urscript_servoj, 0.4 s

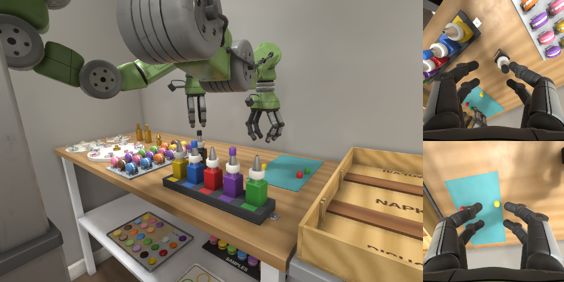R joints -12 3 58 43 131 133 61, 548 -102 991, -1 -1 -100, 14 99 -1, 37, tips 19 -27 146, 18 27 147, -18 26 146, -18 -26 146. L joints -15 -28 79 65 112 158 -5, 435 101 1046, 0 0 -100, 66 75 0, 52, tips 19 34 146, 18 -34 146, -18 -34 146, -18 34 146. Torso joints 833. Base. Camera -116 -425 1170, 74 62 -25, 63 -77 -4
servoj([-0.2043, 0.0555, 1.0153, 0.7534, 2.2819, 2.3231, 1.0628]) # right
rq_move(180) # right
set_thumb([0.019, -0.027, 0.146]) # right
set_index([0.018, 0.027, 0.147]) # right
set_middle([-0.018, 0.026, 0.146]) # right
set_ring([-0.018, -0.026, 0.146]) # right
servoj([-0.2654, -0.4829, 1.3847, 1.1316, 1.9505, 2.7491, -0.0806]) # left
rq_move(149) # left
set_thumb([0.019, 0.034, 0.146]) # left
set_index([0.018, -0.034, 0.146]) # left
set_middle([-0.018, -0.034, 0.146]) # left
set_ring([-0.018, 0.034, 0.146]) # left
set_torso([0.833])
set_base([0.000, 0.000, 0.0000])

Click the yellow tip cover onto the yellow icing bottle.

servoj([-0.2004, 0.2808, 0.6735, 0.6844, 2.4838, 1.9967, 1.1836]) # right
rq_move(179) # right
set_index([0.018, 0.026, 0.146]) # right
servoj([-0.2655, -0.4873, 1.3875, 1.1334, 1.9504, 2.7505, -0.0816]) # left
rq_move(147) # left
set_thumb([0.019, 0.035, 0.146]) # left
set_index([0.018, -0.034, 0.147]) # left
set_middle([-0.018, -0.035, 0.147]) # left
set_ring([-0.018, 0.035, 0.146]) # left
set_base([0.000, 0.000, -0.0003])
